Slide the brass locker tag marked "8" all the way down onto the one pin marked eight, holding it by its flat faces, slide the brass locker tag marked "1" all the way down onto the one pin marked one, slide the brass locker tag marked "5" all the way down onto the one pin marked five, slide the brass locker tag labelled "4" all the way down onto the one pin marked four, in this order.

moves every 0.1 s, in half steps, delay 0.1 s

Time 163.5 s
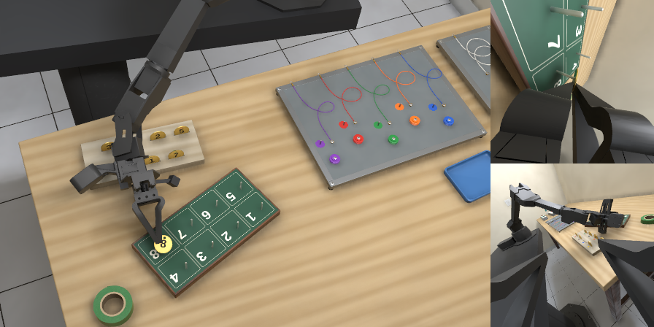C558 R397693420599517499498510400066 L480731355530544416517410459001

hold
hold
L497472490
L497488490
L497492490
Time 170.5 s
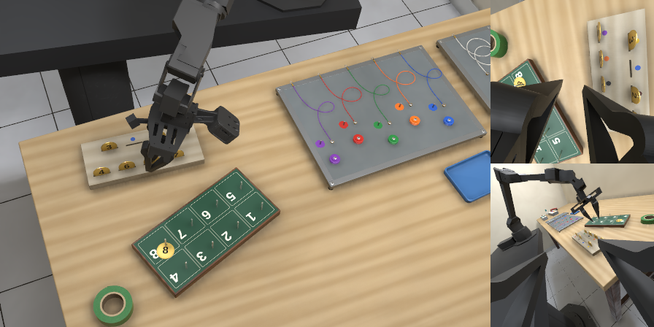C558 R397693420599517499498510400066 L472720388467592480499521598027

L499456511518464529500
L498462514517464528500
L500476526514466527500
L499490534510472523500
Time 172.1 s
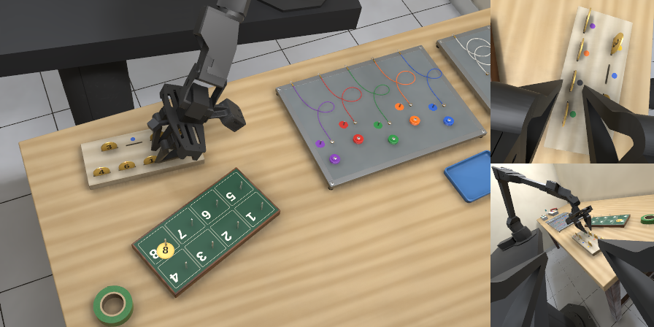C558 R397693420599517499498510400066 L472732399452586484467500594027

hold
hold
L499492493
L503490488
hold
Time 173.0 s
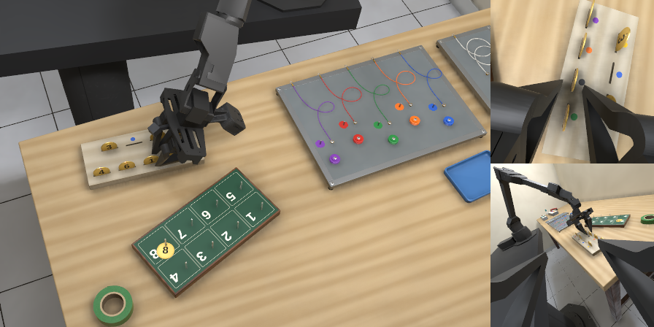C558 R397693420599517499498510400066 L473734399452586484467499594027

hold
hold
hold
hold
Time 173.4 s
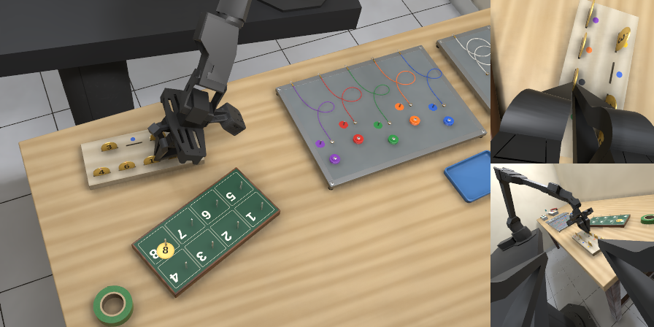C558 R397693420599517499498510400066 L473734399452586484467499594001

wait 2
L496442485494500502500
L498404484490502503500
L506380482481510505500
L517372476469518509500
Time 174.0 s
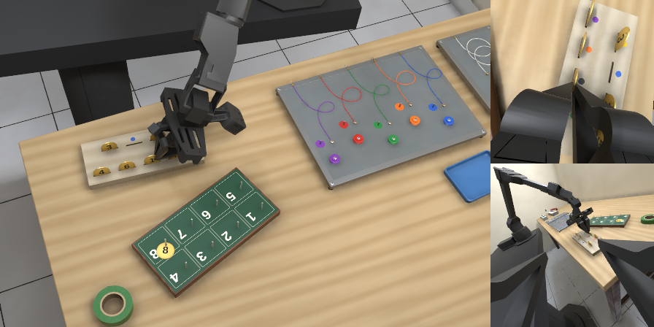C558 R397693420599517499498510400066 L473732399453587485467498594001

L532396470460526511500
L545424467457526511500
L551444465456526509500
L550454463456526509500
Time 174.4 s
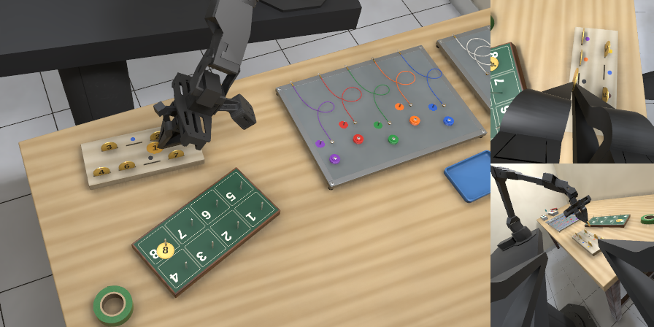C558 R397693420599517499498510400066 L477720396447582479481512597001

L545466467459526509500
L543478471463526511500
L543480471463526511500
L543480471463528511500
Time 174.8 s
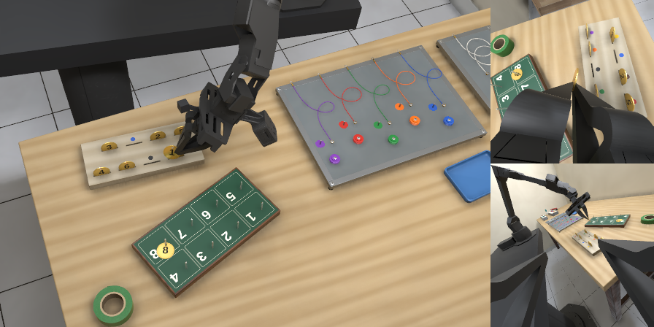C558 R397693420599517499498510400066 L484718392440575472497533594001

L544480468462528510500
L544476465462528510500
L544474463459528509500
L544474463459528509500
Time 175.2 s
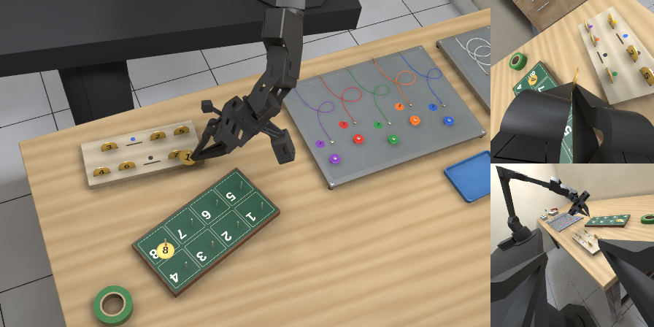C558 R397693420599517499498510400066 L491717388432566469512552584001

L546476464459528509500
L547478466459528509500
L548480467459530509500
L551480468459530509500
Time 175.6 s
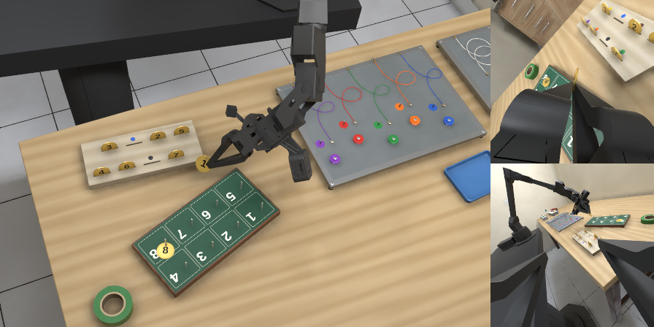C558 R397693420599517499498510400066 L499716384424557468523570568001

L552482469459530509500
L550484470458530508500
L549486472458532508500
L547488473459532507500
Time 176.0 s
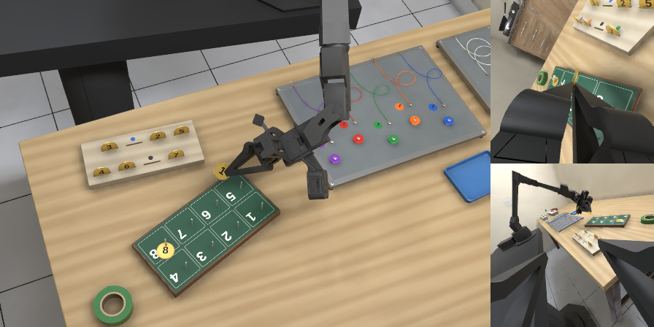C558 R397693420599517499498510400066 L507716380417547471531583547001

L547490473459532507500
L549494472459532507500
L550504466462528504500
L547516463470524504500
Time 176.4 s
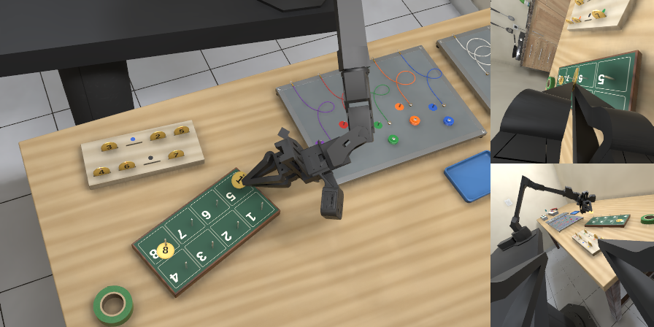C558 R397693420599517499498510400066 L514717377411539477534591522001

L538522465478516502500
L526522469
L515510478
hold
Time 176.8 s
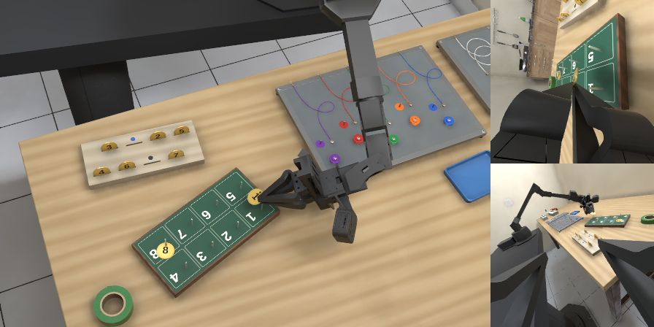C558 R397693420599517499498510400066 L520723372408535482534594508001

hold
L502482493496500501500
L502482493
L505488491
L507492489
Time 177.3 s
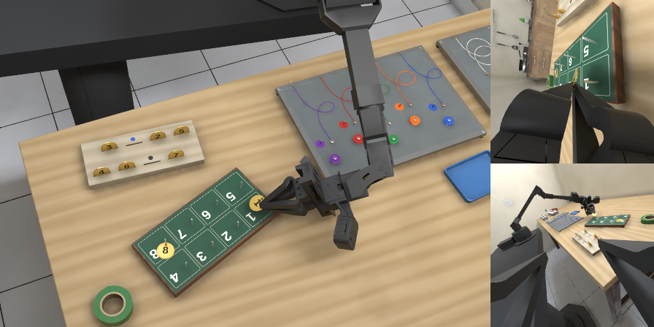C558 R397693420599517499498510400066 L521725371408535483534594507001

hold
hold
hold
hold
